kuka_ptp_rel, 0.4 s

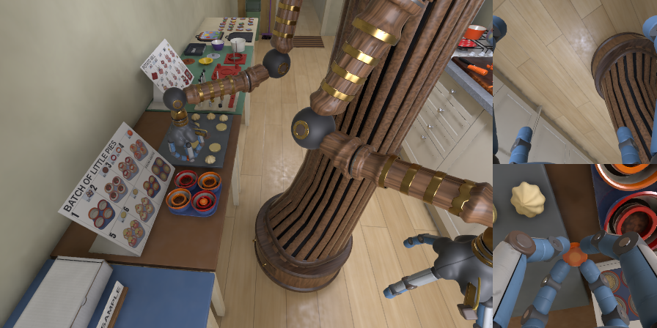R joints -3 3 -3 86 0 -90 1, 558 -198 92, -1 -1 -100, 100 8 -1, 26, tips 0 -22 179, 23 0 179, 0 23 178, -23 0 179. L joints -23 26 128 121 -20 -103 53, 110 589 223, 0 0 -100, 97 -25 0, 195, tips 0 110 179, 110 0 179, 0 -110 179, -110 0 179. Torso joints 706. Base. Camera 580 623 841, -23 -66 -72, -94 34 -1

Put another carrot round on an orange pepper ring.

R: PTP_REL {A1 -5.66, A2 7.46, A3 -3.85, A4 -9.19, A5 1.10, A6 1.81, A7 9.35}
R: GRIP(10.5)
